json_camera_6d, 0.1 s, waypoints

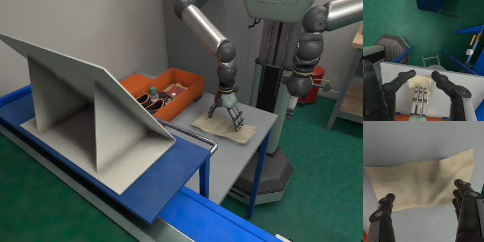R 188 -5 1072, 6 80 60, 81 32 -50, 126, tips 0 -72 146, 23 72 147, 0 71 147, -23 71 147. L 393 -36 874, 5 79 62, -52 55 -66, 32, tips 0 26 145, 23 -102 130, 0 -24 147, -23 -103 129. Base. Camera 711, -5 -79 -61
{"right": {"position": [0.188, -0.005, 1.072], "rotation": [0.588, -0.517, 0.622, 0.807, 0.316, -0.499], "gripper": 0.126, "thumb": [0.000, -0.072, 0.146], "index": [0.023, 0.072, 0.147], "middle": [0.000, 0.071, 0.147], "ring": [-0.023, 0.071, 0.147]}, "left": {"position": [0.393, -0.036, 0.874], "rotation": [0.854, 0.289, -0.432, -0.518, 0.547, -0.658], "gripper": 0.032, "thumb": [0.000, 0.026, 0.145], "index": [0.023, -0.102, 0.130], "middle": [0.000, -0.024, 0.147], "ring": [-0.023, -0.103, 0.129]}, "base": [0.000, 0.000, 0.000]}

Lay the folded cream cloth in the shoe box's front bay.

{"right": {"position": [0.187, -0.002, 1.076], "rotation": [0.585, -0.520, 0.622, 0.809, 0.313, -0.498], "gripper": 0.123, "thumb": [0.000, -0.071, 0.145], "index": [0.023, 0.070, 0.147], "middle": [0.000, 0.070, 0.146], "ring": [-0.023, 0.069, 0.147]}, "left": {"position": [0.394, -0.036, 0.875], "rotation": [0.853, 0.288, -0.435, -0.520, 0.544, -0.659], "gripper": 0.032, "thumb": [0.000, 0.025, 0.145], "index": [0.023, -0.102, 0.130], "middle": [0.000, -0.024, 0.147], "ring": [-0.023, -0.103, 0.129]}, "base": [0.000, 0.000, 0.000]}
